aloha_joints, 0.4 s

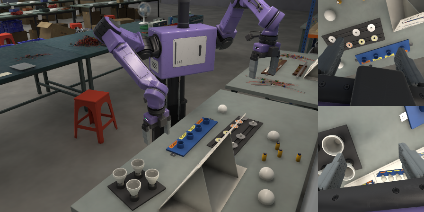R joints 135 47 18 102 -36 -69 27, 463 -339 178, -14 6 -99, -23 97 10, 94. L joints 147 -7 19 71 22 -91 48, 560 88 416, 0 0 -100, 0 -100 0, 94. Torso joints 836. Base. Camera 1333 -717 770, -82 37 -43, 41 91 -1
[2.572, -0.114, 0.335, 1.242, 0.379, -1.581, 0.832, 1.00, 2.360, 0.823, 0.309, 1.786, -0.631, -1.198, 0.475, 1.00, 0.836, 0.000, 0.000, 0.000]

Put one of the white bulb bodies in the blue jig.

[2.573, -0.113, 0.334, 1.243, 0.379, -1.582, 0.832, 1.00, 2.191, 1.116, 0.469, 1.709, -0.992, -1.208, 0.643, 1.00, 0.836, 0.000, 0.000, 0.000]
